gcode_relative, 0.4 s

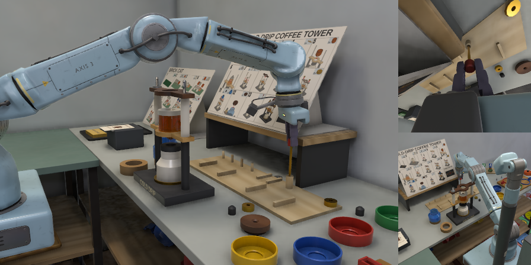R 749 -186 936, 10 -4 -99, -40 -92 0, 17. Camera 115 -840 1146, 48 85 -21, 87 -49 0

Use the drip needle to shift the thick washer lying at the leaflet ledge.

G91 G1 X0.3 Y0.2 Z-21.6 A0.0 B0.0 C0.0 S9.8
